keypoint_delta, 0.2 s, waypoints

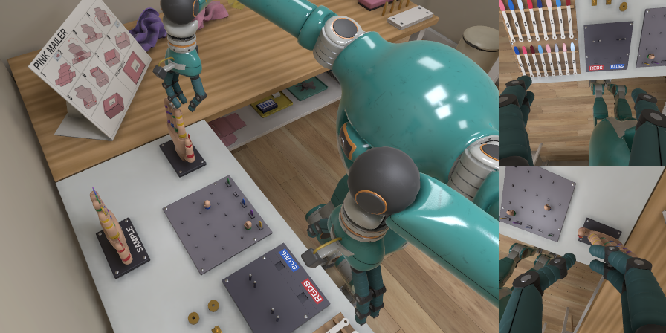R -149 610 675, -6 99 -11, -84 1 55, 18, tips 0 -18 145, 12 17 146, -12 17 147. L 144 549 229, 0 100 0, -44 0 90, 126, tips 0 75 145, 12 -74 147, -12 -74 147. Base. Camera 851, 1 79 62, 100 -1 0

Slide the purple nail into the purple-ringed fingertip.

R517513480499497485512503511t500500500i500499500m500500499 L500500500 B500500500
